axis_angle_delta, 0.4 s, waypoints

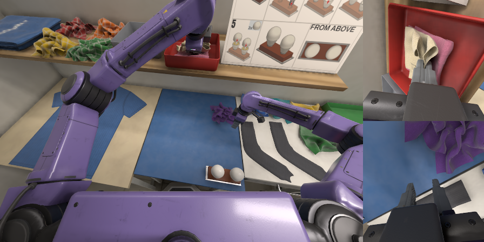R 501 -326 68, 0 0 -100, 86 -52 0, 34. L 602 -52 461, 68 -10 -73, -72 11 -68, 3. Base. Head 0 57. Camera 120 0 695, 54 0 -84, 0 -100 0

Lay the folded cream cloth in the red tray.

right position: 0.0 0.0 -0.1; rotation: 0.29 -0.09 0.95 0.3
left position: -0.3 0.1 -0.7; rotation: 0.58 0.75 0.30 0.3; gripper: 0.2
base: 0.0 0.0 0.0
head: 0.1 0.0
